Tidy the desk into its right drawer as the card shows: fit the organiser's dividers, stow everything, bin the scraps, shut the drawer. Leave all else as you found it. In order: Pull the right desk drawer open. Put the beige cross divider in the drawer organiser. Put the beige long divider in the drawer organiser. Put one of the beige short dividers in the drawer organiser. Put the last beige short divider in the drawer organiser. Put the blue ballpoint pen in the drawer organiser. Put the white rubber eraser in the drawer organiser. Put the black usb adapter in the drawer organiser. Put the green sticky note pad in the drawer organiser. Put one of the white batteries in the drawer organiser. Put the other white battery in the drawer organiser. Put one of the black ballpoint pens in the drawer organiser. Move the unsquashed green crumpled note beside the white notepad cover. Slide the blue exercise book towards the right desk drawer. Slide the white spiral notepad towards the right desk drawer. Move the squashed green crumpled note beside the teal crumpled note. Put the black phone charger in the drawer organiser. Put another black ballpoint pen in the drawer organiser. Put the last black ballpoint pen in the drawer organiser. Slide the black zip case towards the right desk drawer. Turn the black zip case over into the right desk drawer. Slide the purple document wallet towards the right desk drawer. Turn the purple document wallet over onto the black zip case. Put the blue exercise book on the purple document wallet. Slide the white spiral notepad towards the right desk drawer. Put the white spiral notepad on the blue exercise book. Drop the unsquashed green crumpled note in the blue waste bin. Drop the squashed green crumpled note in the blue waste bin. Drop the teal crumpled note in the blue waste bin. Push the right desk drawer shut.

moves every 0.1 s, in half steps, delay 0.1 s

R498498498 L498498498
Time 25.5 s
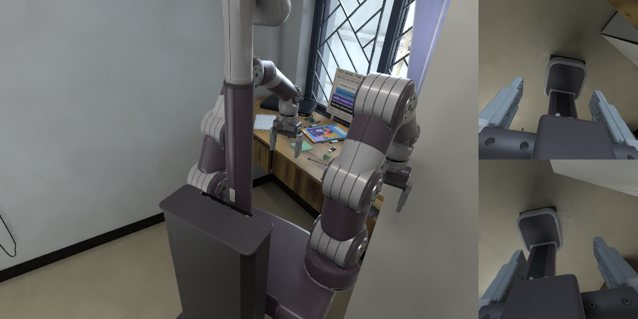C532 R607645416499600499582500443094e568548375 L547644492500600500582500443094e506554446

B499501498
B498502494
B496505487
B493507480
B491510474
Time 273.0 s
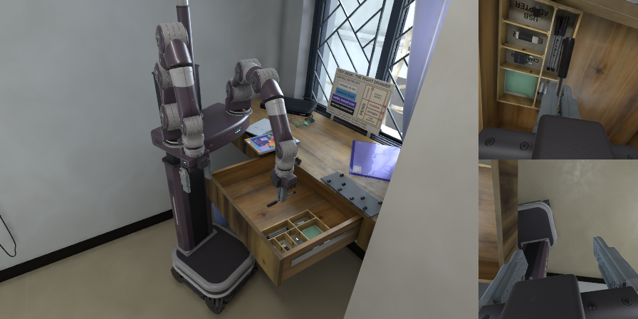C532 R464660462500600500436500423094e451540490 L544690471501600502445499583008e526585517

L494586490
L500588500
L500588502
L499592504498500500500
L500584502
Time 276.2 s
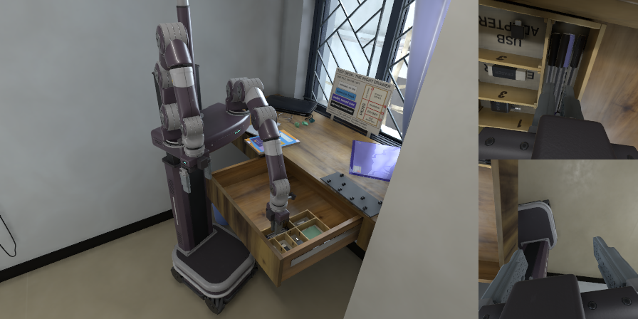C532 R464660462500600500436500423094e451540490 L541725468500600500450500586014e526615511

L500398502
L501396504
L505396507502498500500
L512398519500492502500
L536420549497474503500
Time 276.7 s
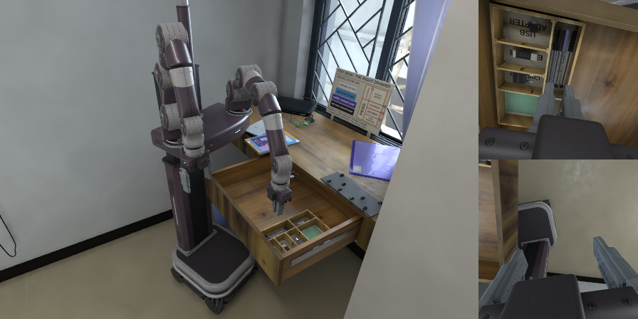C532 R464660462500600500436500423094e451540490 L541699468500600500449500586014e525592514

L561444582497458505500
L580470600494448507500
L586486608494444507540
L587492612495440505540
L587494614495440505540
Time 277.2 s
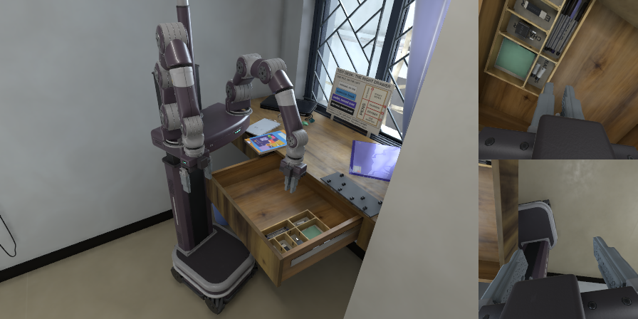C532 R464660463500600500436500423094e451540490 L557686488497600494422501562029e536576529

L585494614493438505540
L587494614491436502500
L584492616492434500500
L582494615490434500500
L580494619490432498500
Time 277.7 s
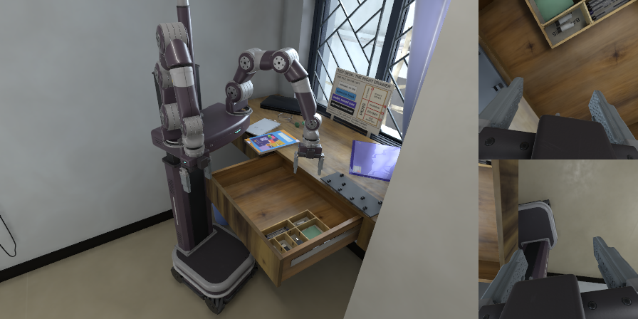C532 R464660463500600500436500423094e451540490 L580685517499599484400501510094e549571549

L577494620490432498500
L569492629491430496500
L558494632493430494500
L543494637494432492500
L533494641494432490500
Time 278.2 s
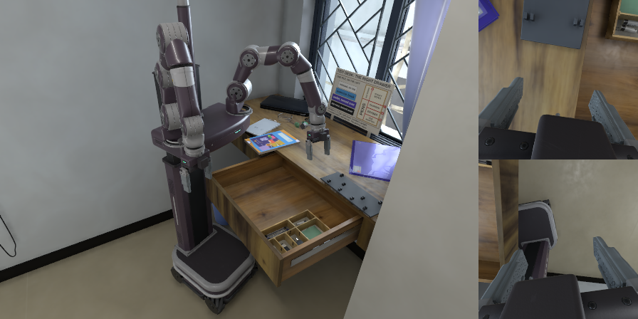C532 R464660463500600500436500423094e451540490 L600683549513596477413500450094e555570570

L529492644494432490500
L531492644496434491500
L537494644498438491500
L544496641498444491500
L552494639500450492500
